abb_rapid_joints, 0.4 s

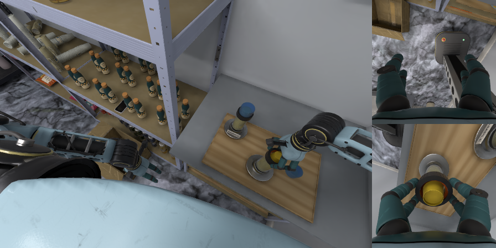R joints 74 65 -98 117 -107 73 -136, 393 -251 172, 0 0 -100, 98 19 0, 54, tips 19 -35 131, 19 36 131, -19 35 131, -19 -36 131. L joints 21 76 -82 138 32 -67 164, 199 238 82, 0 0 -100, 0 -100 0, 112, tips 19 66 131, 19 -66 131, -19 -66 131, -19 66 131. Torso joints 894. Base. Camera 116 21 727, 48 16 -86, 31 -95 0
T_ROB_R: MoveAbsJ [74.0,64.9,-98.2,117.1,-106.8,73.4,-135.7], vmax, fine, tool0;
T_ROB_R: g_MoveTo 54.4;
T_ROB_R: Set_thumb [18.8,-35.1,130.9];
T_ROB_R: Set_index [18.6,35.6,131.3];
T_ROB_R: Set_middle [-18.6,35.2,131.3];
T_ROB_R: Set_ring [-18.6,-35.7,131.4];
T_ROB_L: MoveAbsJ [21.5,75.5,-82.1,137.9,32.0,-66.9,164.0], vmax, fine, tool0;
T_ROB_L: g_MoveTo 111.7;
T_ROB_L: Set_thumb [18.6,66.1,131.0];
T_ROB_L: Set_index [18.6,-66.1,131.0];
T_ROB_L: Set_middle [-18.6,-66.1,131.0];
T_ROB_L: Set_ring [-18.6,66.1,131.0];
Set_torso [893.7];
Set_base [0.0,0.0,0.0];

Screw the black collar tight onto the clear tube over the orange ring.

T_ROB_R: MoveAbsJ [69.6,65.2,-93.3,116.9,-107.7,74.7,-75.6], vmax, fine, tool0;
T_ROB_R: g_MoveTo 38.5;
T_ROB_R: Set_thumb [18.7,-13.7,126.0];
T_ROB_R: Set_index [18.6,3.8,122.4];
T_ROB_R: Set_middle [-18.6,3.4,122.5];
T_ROB_R: Set_ring [-18.6,-4.3,122.5];
Set_base [0.0,-0.1,0.0];
